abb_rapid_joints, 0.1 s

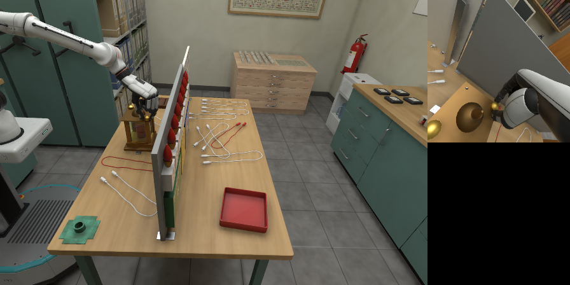R joints -2 20 90 -21 40 -3, 743 10 192, -2 -10 -100, 100 -1 -2, 8, tips 17 46 177, 24 87 179, 9 63 99, -14 58 88, -30 58 80. Torso joints 471. Base. Camera 994 -990 753, 5 82 -57, 100 -2 6
MoveAbsJ [-1.6,19.5,90.4,-20.5,40.2,-3.4], vmax, fine, tool0;
g_MoveTo 7.9;
Set_thumb [17.0,45.6,176.5];
Set_index [24.5,86.6,178.9];
Set_middle [9.3,62.9,98.5];
Set_ring [-13.7,58.2,88.3];
Set_little [-30.2,57.9,80.0];
Set_torso [470.6];
Set_base [0.0,0.0,0.0];

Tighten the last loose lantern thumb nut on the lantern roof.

MoveAbsJ [-1.7,19.5,90.5,-20.5,40.2,-3.2], vmax, fine, tool0;
g_MoveTo 0.0;
Set_thumb [21.0,42.6,176.5];
Set_index [21.5,87.6,177.9];
Set_middle [9.3,62.8,97.6];
Set_little [-29.8,58.0,80.1];
Set_base [0.0,0.2,0.0];
